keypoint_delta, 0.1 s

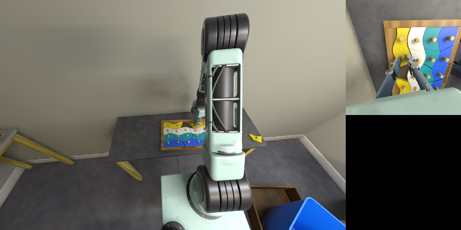R 165 689 480, 0 100 0, 29 0 -96, 23. Base. Camera 742, 0 78 62, 100 0 0

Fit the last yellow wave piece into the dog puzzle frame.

R502485500499501504501501495 B500500500
